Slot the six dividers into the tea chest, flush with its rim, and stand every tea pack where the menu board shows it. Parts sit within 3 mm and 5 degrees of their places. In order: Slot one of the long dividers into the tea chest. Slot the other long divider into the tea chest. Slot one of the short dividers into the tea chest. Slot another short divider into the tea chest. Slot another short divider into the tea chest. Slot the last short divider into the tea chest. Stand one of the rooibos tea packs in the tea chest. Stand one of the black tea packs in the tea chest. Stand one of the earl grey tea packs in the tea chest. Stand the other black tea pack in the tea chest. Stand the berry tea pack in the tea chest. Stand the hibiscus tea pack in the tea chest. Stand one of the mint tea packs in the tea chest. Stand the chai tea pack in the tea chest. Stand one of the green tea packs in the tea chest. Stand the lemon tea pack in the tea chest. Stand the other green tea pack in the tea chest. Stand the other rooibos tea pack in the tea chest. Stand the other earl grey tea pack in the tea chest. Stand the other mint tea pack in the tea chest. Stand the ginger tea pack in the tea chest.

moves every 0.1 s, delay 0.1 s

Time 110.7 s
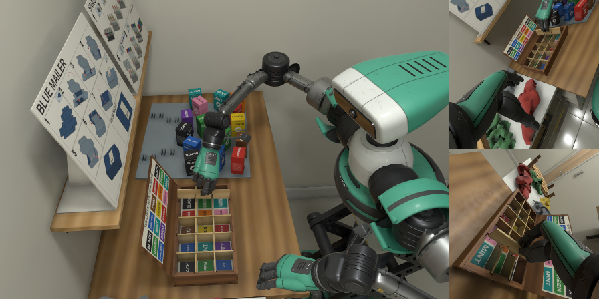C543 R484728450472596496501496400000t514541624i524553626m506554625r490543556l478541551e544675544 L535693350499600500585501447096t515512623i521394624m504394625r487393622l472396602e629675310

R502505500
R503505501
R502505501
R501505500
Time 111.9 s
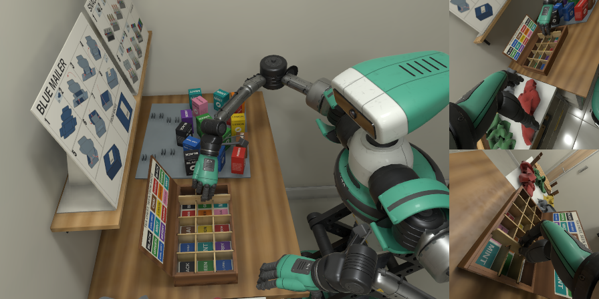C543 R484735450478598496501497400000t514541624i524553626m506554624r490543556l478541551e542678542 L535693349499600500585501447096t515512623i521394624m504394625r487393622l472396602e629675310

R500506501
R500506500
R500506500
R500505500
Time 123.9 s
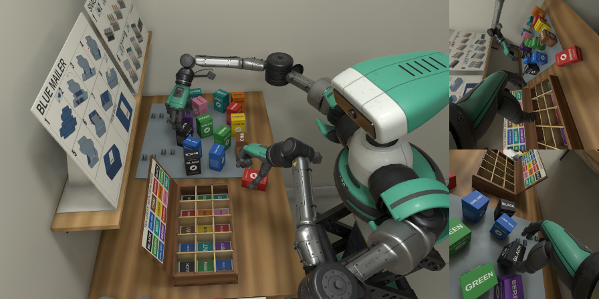C543 R460726535501600500462501407064t515507625i524586626m506587625r490540566l478539560e547678547 L516702445447584494525509404067t515494624i523412626m506412625r490460566l479461560e547679342

L522539543500520516500
L523540541500519515500
L525541539501518513500
L525542537502517512500
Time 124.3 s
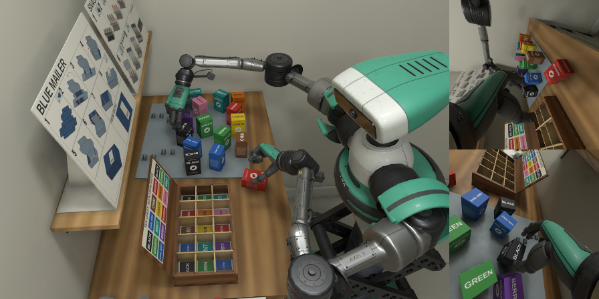C543 R460726535501600501462501407064t515507625i524586626m506587625r490540566l478539560e547677546 L524718464430570511495511401067t515494624i523412626m506412625r490460566l479461560e542691353

L524542531503514510500e500533518
L520540523502511507500e503530513
L513533513501506502500e505524507
L506523505
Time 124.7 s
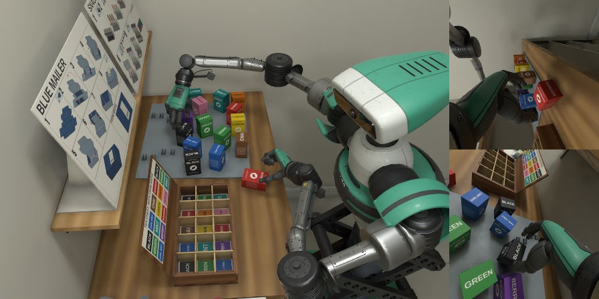C543 R460726535501600501462501407064t515507625i524586626m506587625r490540566l478539560e547678546 L533735477425561526476512404067t515494624i523412626m506412625r490460566l479461560e543703360

L502512501
hold
L500500500500501500500
hold
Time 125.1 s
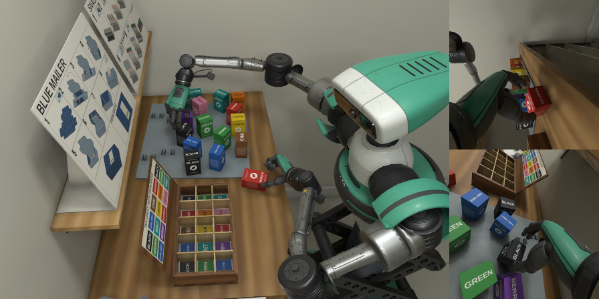C543 R460726535501600501462501407064t515507625i524586626m506587625r490540566l478539560e547677546 L534739478426561527476512404067t515494624i523412626m506412625r490460566l479461560e544705360

hold
L500505499500499500500
L499510499
L499515500
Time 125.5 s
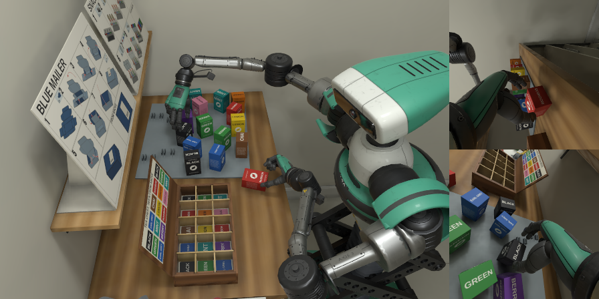C543 R460726535501600501462501407064t515507625i524586626m506587625r490540566l478539560e547678546 L534741478426561527476512404067t515494624i523412626m506412625r490460566l479461560e545707360

L500516500t500497500i500502500m500503500
L501513500t500495500i500504500m500504500
L500508500t500497500i500501500m500501500
Lt500493500i500503500m500503500r500500498l500500498
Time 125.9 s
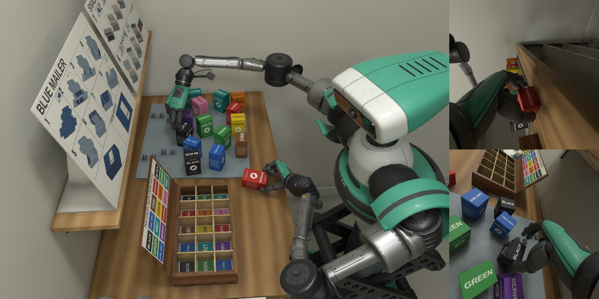C543 R460726535501600501462501407064t515507625i524586626m506587625r490540566l478539560e547678546 L533747478426561527476512404061t515491624i523415626m506415625r490460566l479461560e546710360

Lt500499500i501500500m501501500r501500500l501500500
Lt500495500i500503500m500503500r500500499l500500499
Lt500499500m500502500r500500501l500500501
Lt500496500i500504500m500505500
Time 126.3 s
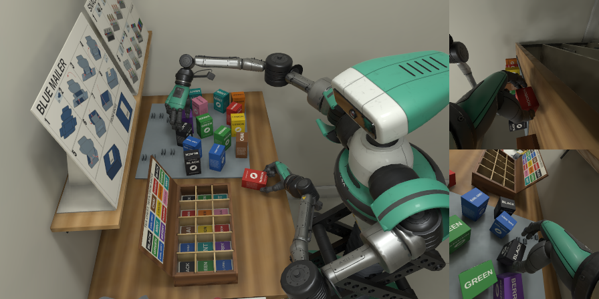C543 R460726535501600501462501407064t515507625i524586626m506587625r490540566l478539560e547677546 L533747478426561527476512404056t515487625i524417626m506417625r490460565l479461559e546710359

Lt500496500i500505500m500505500
Li500505500m500505500
Lt500499500i500500499m500501500
Lt500494499i500501499m500502499r500500499l500500499
Lt500490499i500503500m500504499r500500497l501500497
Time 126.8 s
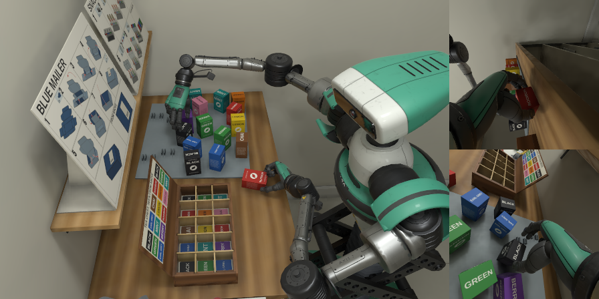C543 R460726535501600501462501407064t515507625i524586626m506587625r490540566l478539560e547678546 L533747478426561527476512404052t515487625i524420625m506420626r490460566l479461560e546710359

Lt500490499i499504500
Lt500490499i499506500m500506499r500500497l501499497
Lr500500497l501500497
Lm500506499l500500498
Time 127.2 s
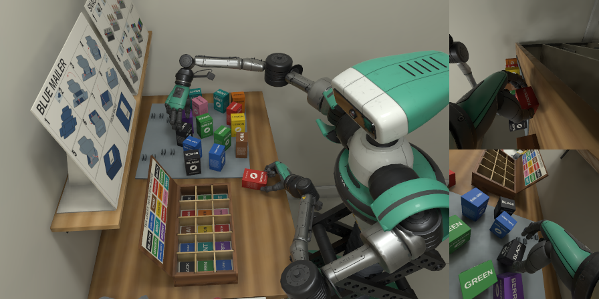C543 R460726535501600501462501407064t515507625i524586626m506587625r490540566l478539560e547678546 L533747478426561527476512404050t515485624i523421625m506421625r490460562l479460556e546710359

Lt500490499r500500497l500500498
hold
L500496499500499499500r500499497l500499498
L500489499500499498500
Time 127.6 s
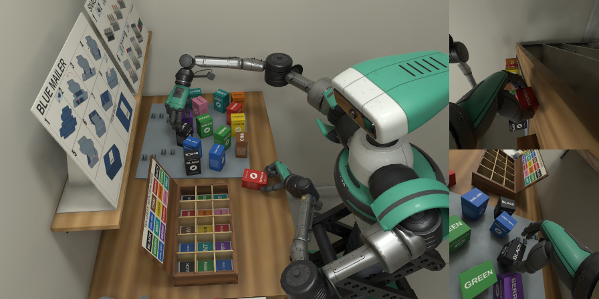C543 R460726535501600501462501407064t515507625i524586626m506587625r490540566l478539560e547678546 L533747478426562526476512404049t515485624i523421625m506421625r490460559l479460553e546710359

L498479495499499494500
L496470487498499488500r500499498l500499499e489464489
L493464479496498482500e490450482
L490462472494498476500
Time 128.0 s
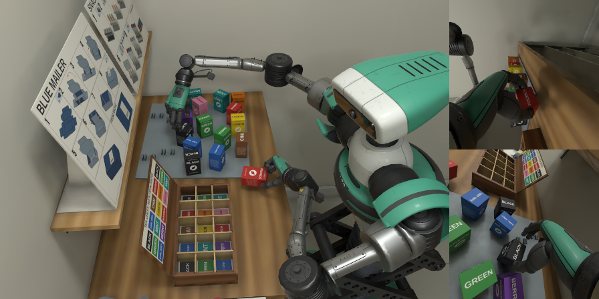C543 R460726535501600501462501407064t515507625i524586626m506587625r490540566l478539560e547678546 L532736473436574523480513403049t515485624i523421625m506421625r490458557l478459552e543697355

L487462469494497473500r499499499l500499499
L484466469495497472500
L481470469495497472500e510471480
L478474469495497472500
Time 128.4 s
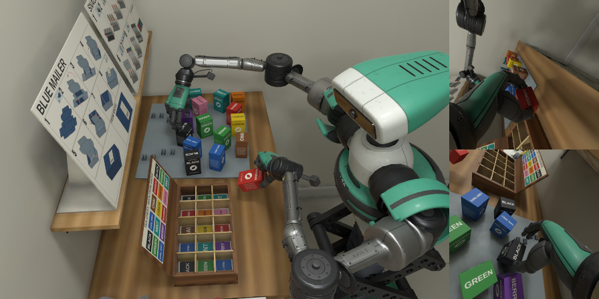C543 R460726535501600501462501407064t515507625i524586626m506587625r490540566l478539560e547677546 L527722459469594514489511401049t515485624i523421625m506421625r490458556l478458551e545677345

L477479470495497471500
L475482470495497471500
L473485469496497471500
L470487469496497472500
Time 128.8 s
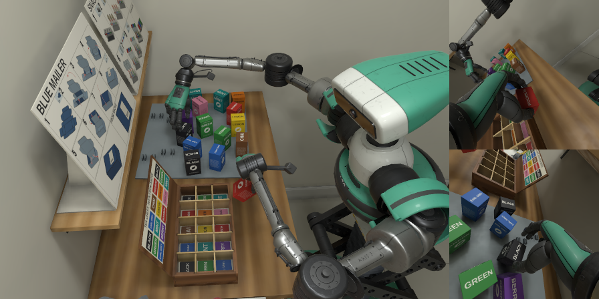C543 R460726535501600501462501407064t515507625i524586626m506587625r490540566l478539560e547677546 L519715446510599507497508400049t515485624i523421625m506421625r490458556l478458551e546679343

L466492469496497472500
L461497469496497472500
L460504471497498474500e486505530
L462508475497498477500
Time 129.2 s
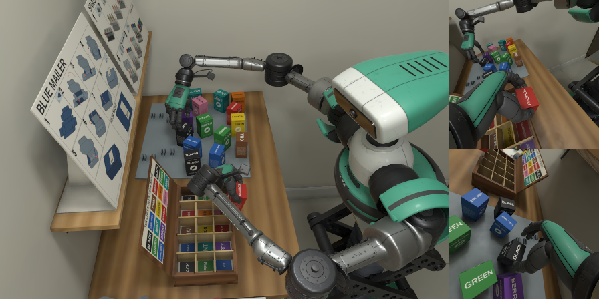C543 R460726535501600501462501407064t515507625i524586626m506587625r490540566l478539560e547678546 L505712433549587505502504400049t515485624i523421625m506421625r490458556l478458551e541682352

L470511480497498483500
L481512488498499489500
L491510493499500495500
L497505497
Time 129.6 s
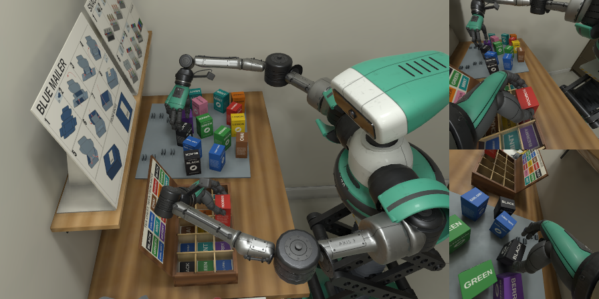C543 R460726535501600501462501407064t515507625i524586626m506587625r490540566l478539560e547678546 L496716427564576504505501400049t515485624i523421625m506421625r490458556l478458551e538684364

L499502499499500500500
hold
hold
L501503500500500500500
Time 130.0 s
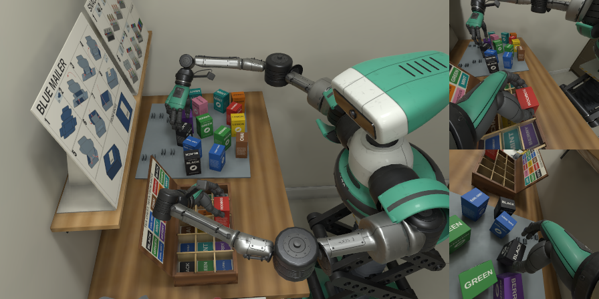C543 R460726535501600501462501407064t515507625i524586626m506587625r490540566l478539560e547678546 L496717427564576503504500400049t515485624i523421625m506421625r490458556l478458551e538684365

L501506500501500499500
L500507500t502489499i500505500r500499500
L500507500
L500509500
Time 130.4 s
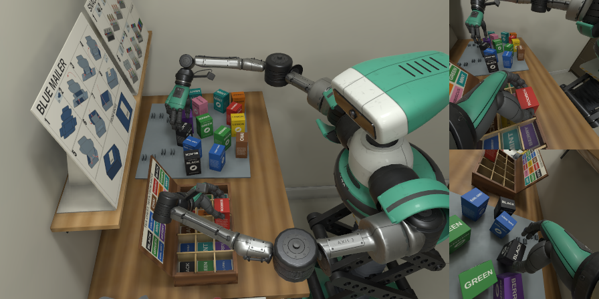C543 R460726535501600501462501407064t515507625i524586626m506587625r490540566l478539560e547678546 L496720427565576504504501400049t516485625i524421626m506421625r490457556l478458551e538686365

L501512500
L501517500
L500521500
L500520500
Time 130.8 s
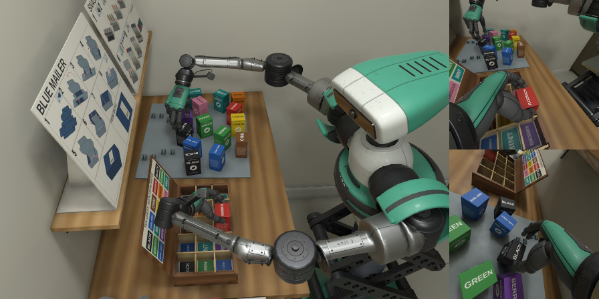C543 R460726535501600501462501407064t515507625i524586626m506587625r490540566l478539560e547678546 L496727427565576504505501400049t516485625i524421626m506421625r490457556l478458551e538689366

L500515500t500492499i500504499m500504499
L500508500t500497500i500501500m500501500
Lt500501500i500499500m500499500e500497499
Lt500501500i500498500m500498500
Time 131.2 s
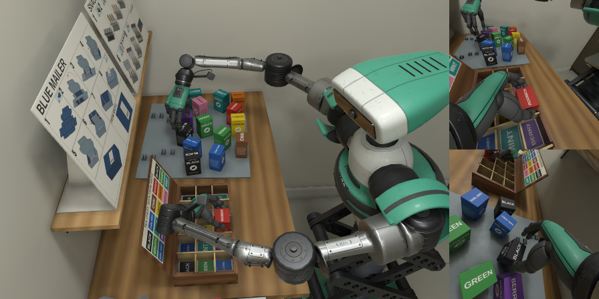C543 R460726535501600501462501407064t515507625i524586626m506587625r490540566l478539560e547678546 L496731427565576504504501400051t516486625i524420626m506420625r490457556l478458551e538691367

Lt500501500i500498500m500498500
Lt500502500i500497500m500498500
L501500500t500504500i500497500m500497500
hold
Lt499502500r500500503l500501501
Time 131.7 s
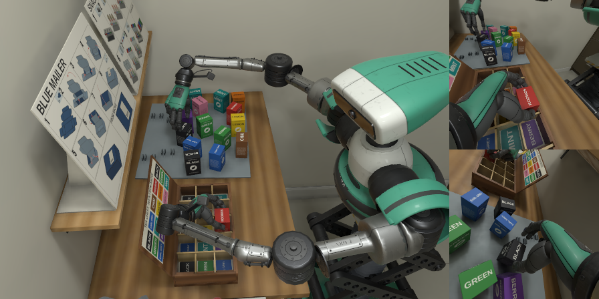C543 R460726535501600501462501407064t515507625i524586626m506587625r490540566l478539560e547678547 L496731427565576504505501400058t516490625i524416626m506417625r490457556l478458551e538691366

Lr500503506l500502503
Lr500501504l501502506
Lr500502506l501501503
Lr500501505l501502503
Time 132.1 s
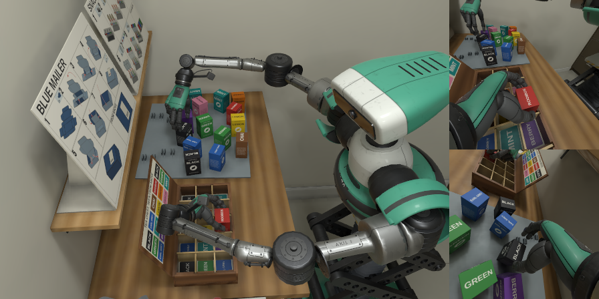C543 R460726535501600501462501407064t515507625i524586626m506587625r490540566l478539560e547678547 L496731427565576504505501400060t515491625i524416626m506416625r490459561l478460555e538691366

Ll501501503
Lr500500502
L500498500
L500491500l500500501
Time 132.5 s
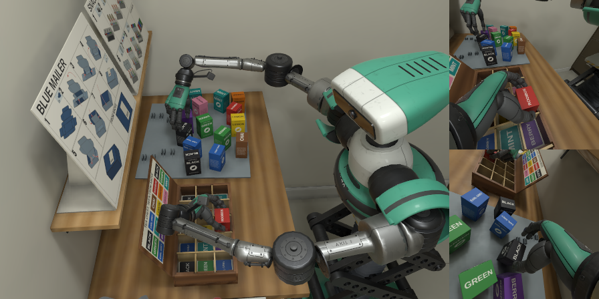C543 R460726535501600501462501407064t515507625i524586626m506587625r490540566l478539560e547678547 L496731427565576504505501400060t515491625i524416626m506416625r490460566l479461558e538690366

L501482498500499501500l500500501
L504472492500496502500
L509465484499494504500
R501499500 L516462473499490507500e522482442
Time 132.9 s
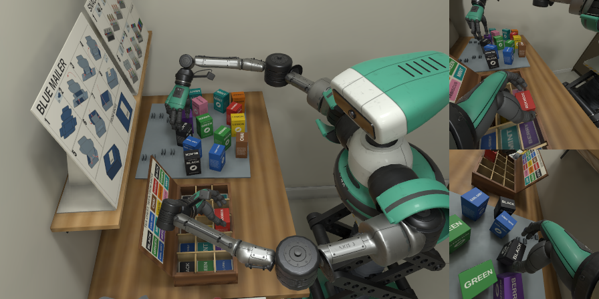C543 R460726535501600501462501407064t515507625i524586626m506587625r490540566l478539560e547678547 L497720424562578506509501400060t515491625i524416626m506416625r490460566l479461559e540686357

L521462463498486510500e534480432
L525466456498483512500e544482431
L527471452497482513500e553485436
L528479450495481513500e561488443
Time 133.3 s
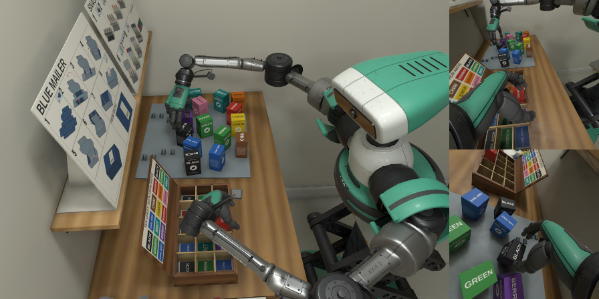C543 R460726535501600501462501407064t515507625i524586626m506587625r490540566l478539560e547678546 L506706406544588516532501405060t515491625i524416626m506416625r490460566l479461559e558679328

L528484449494480512500e565490453
L527484450493480512500
L526481450492480512500
L526480451491481511500
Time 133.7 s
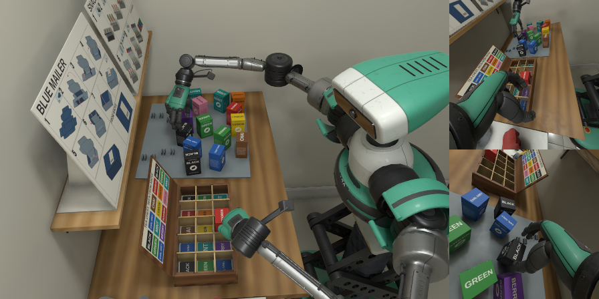C543 R460726535501600501462501407064t515507625i524586626m506587625r490540566l478539560e547677546 L517699384521596517560501420060t515491625i524416626m506416625r490460566l479461559e586675311

L526481451490481510500
L527484451490482508500
L528488451490484507500
L525494455492487505500
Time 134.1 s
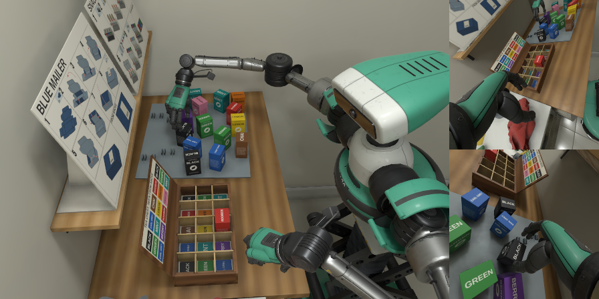C543 R460726535501600501462501407064t515507625i524586626m506587625r490540566l478539560e547677546 L528693363504600507579501439060t515491625i524416626m506416625r490460566l479461559e612676307

L522498462493490504500
L515502474495494502500
L509505484497497500500e515506502
L504504493
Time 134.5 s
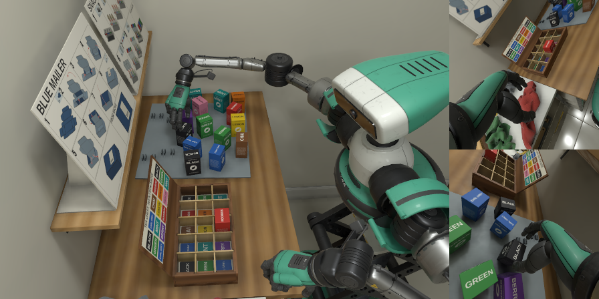C543 R460726535501600501462501407064t515507625i524586626m506587625r490540566l478539560e547677546 L535693351500600500585500448060t515491625i524416626m506416625r490460566l479461559e626678309

hold
L500500500500500500500
hold
hold
